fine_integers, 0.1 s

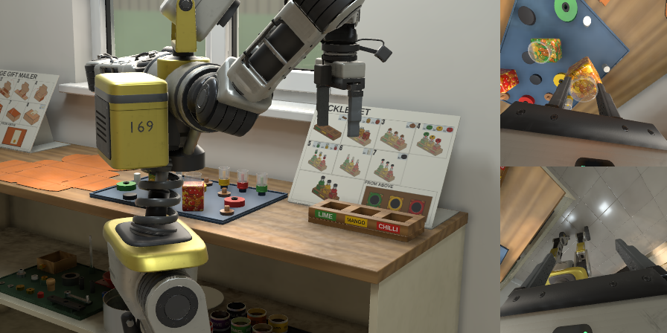R 279 -197 1180, 0 0 -100, 0 -100 0, 110. L 217 680 1025, 0 1 -100, 49 87 0, 45. Base. Camera -405 -1454 1427, 37 90 -23, 93 -37 1
27913,-19659,117952,-31406,30,-17,11000,21701,68035,102477,-7962,-30339,-88,4527,0,0,0

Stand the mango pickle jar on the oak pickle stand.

27913,-19681,117951,-31397,28,-23,11000,25005,62624,102877,-9692,-29909,-11,3929,-9,0,0
